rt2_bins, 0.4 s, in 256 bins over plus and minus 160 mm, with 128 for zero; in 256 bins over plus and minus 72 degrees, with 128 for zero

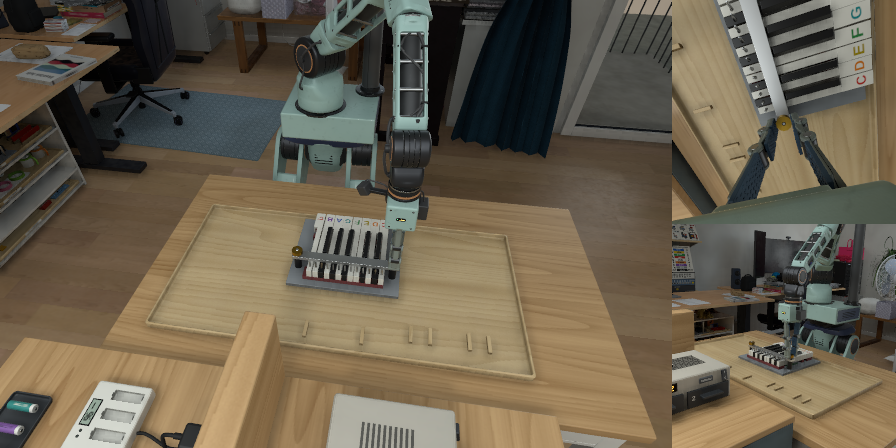R 500 248 88, 0 1 -100, -100 2 0, 25. Base. Camera 1160 209 779, -73 -10 -68, -15 99 0

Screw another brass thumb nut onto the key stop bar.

0 128 128 128 128 128 42 255 128 128 128
